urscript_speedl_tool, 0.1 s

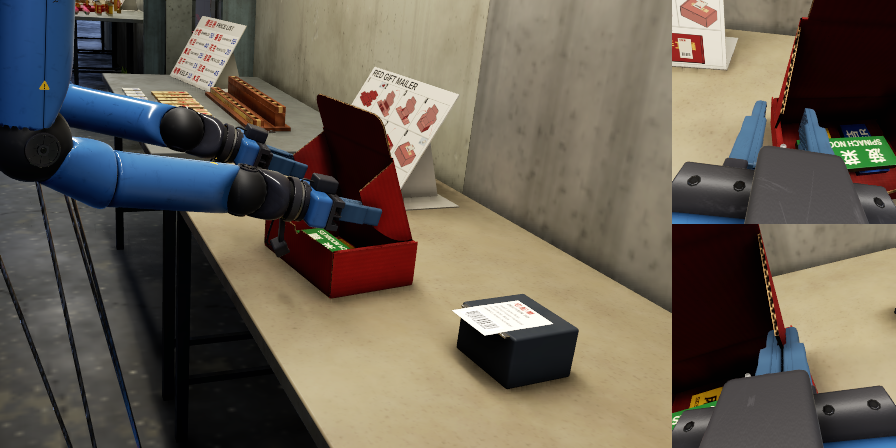R 87 372 1146, 91 22 35, 36 3 -93, 6. L -47 352 1341, 89 31 32, 32 7 -95, 36. Base. Camera 503, 3 32 95, 100 -8 0

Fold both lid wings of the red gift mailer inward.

speedl(in_tool([0.000, 0.000, 0.000, 0.00, 0.00, 0.00]), a=5) # right
rq_move(255) # right
speedl(in_tool([0.003, -0.005, 0.123, -0.03, 0.00, 0.09]), a=5) # left
rq_move(215) # left
set_base([0.000, 0.000, 0.00])
